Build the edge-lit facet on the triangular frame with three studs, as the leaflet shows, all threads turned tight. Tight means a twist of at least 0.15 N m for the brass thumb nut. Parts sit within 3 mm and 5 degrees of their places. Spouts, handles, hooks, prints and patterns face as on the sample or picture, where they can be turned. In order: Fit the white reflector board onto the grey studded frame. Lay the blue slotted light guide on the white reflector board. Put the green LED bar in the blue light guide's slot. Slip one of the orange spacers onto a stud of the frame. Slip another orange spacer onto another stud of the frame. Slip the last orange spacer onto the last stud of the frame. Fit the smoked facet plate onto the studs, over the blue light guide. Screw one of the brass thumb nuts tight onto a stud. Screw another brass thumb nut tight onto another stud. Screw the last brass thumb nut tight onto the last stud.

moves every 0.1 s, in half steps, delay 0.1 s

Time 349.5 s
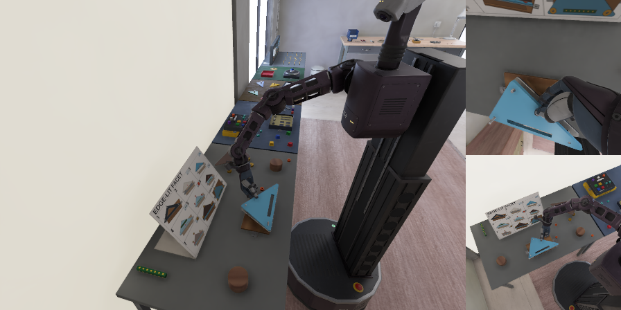C536 R520673413556530423479595522000t513533604i519546605m505545605r492536547l482535543e543600479

R502502499515500511500e494482505
R502504499511500509500
hold
hold
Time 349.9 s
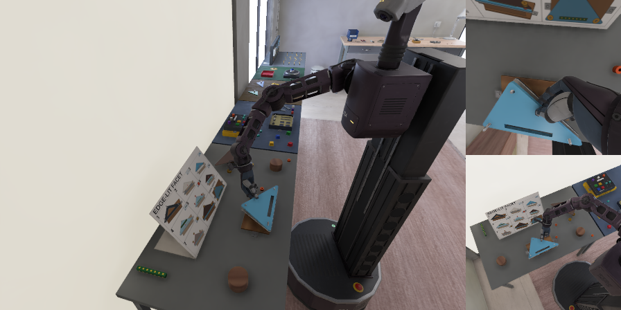C536 R520674413553540425473591530000t512534604i519546605m506545605r492536547l482535543e542597480

R497504505t504534480i497483492m497479485
R492504512t501516494i499493497m499490495
R487504522t500499500i499501500m500501500
R479500531t500498500i499503500m500503500
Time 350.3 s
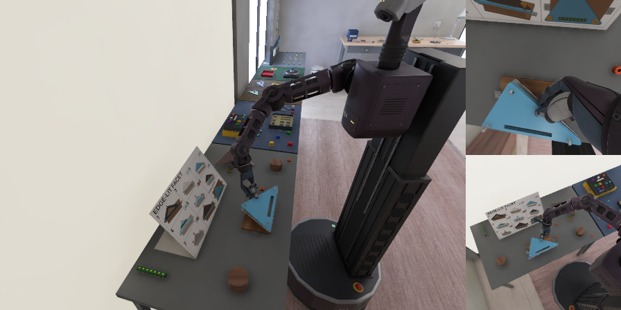C536 R519674414553540425473591530001t513532605i520546605m506546606r492536547l482535543e542598480

R476476534t500497499i500505500m500505499
R483448526t500493500i500505500m500506500r500499503l500500501
R492428515i500503500l501498504
R497424508t500497500i500502500r500498506l500499503
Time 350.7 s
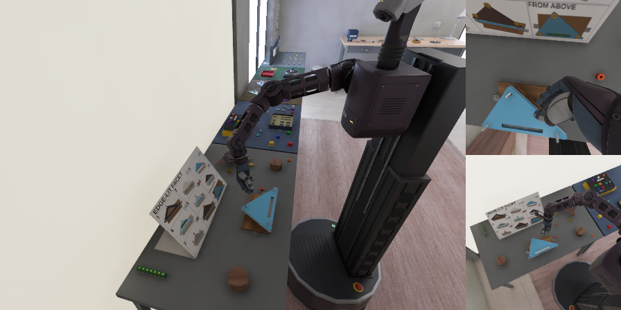C536 R515667420553541425473591531011t512528604i519551605m506551605r492536548l481535544e542594484

R498440504t500499500i501501500r500499503
R498462501l500500501
R500482500r500500502l500500501
hold
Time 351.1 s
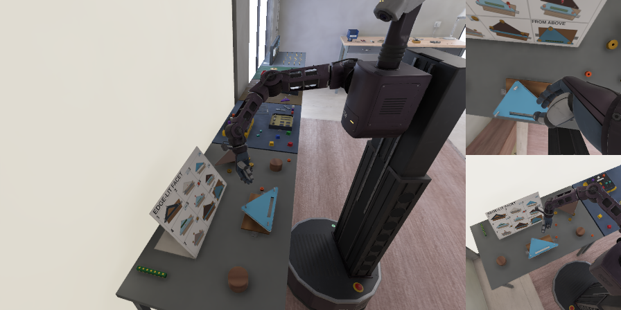C536 R514656422553541425473591531014t512526604i520552605m506552605r492534552l482533547e541585489

Rl500500501
Rr500500502l501500501
Rl501500501
Rl500500501
Rl500500501
Rl500500501
hold
R502502499502504499500t500494500i500506500m499506500l500500501
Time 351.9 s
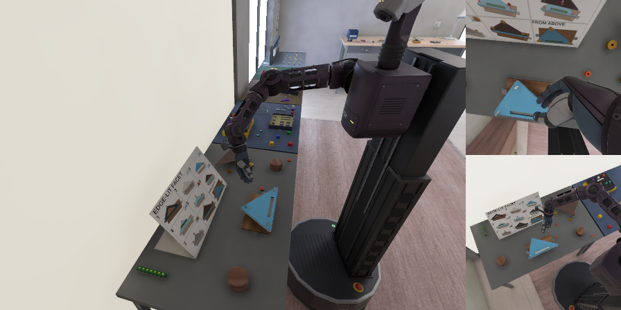C536 R514656422553541425473591531014t512526604i520552605m506552605r492534555l482533549e541585489

R501502502502510496500
R498502507502522493500
R496502514501536489500m500502500
R496500520501546486500
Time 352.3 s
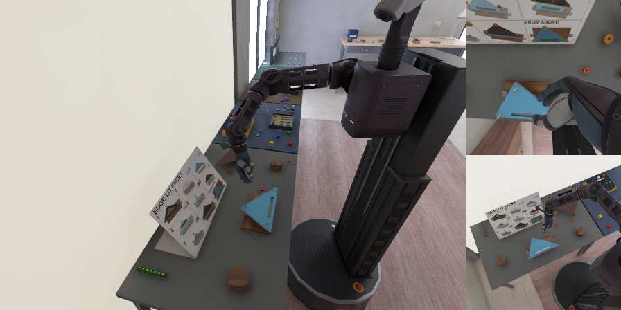C536 R514656422546539420480592534025t512520604i520558605m505558605r492534555l482533550e541584490

R497500521500552482500e506480534
R497500521500556482500
R496502520500558479500
R496502520499558480500
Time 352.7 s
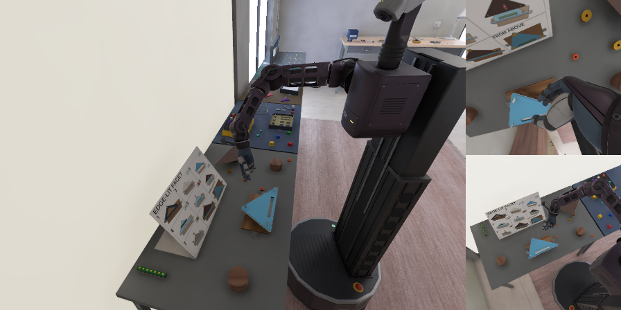C536 R512656427518535408505593537026t512520604i520558605m505559605r492534555l482533550e542582497

R496502520497556479500
R497500521497556479500
R497500518496556477500
R496500517494556478500
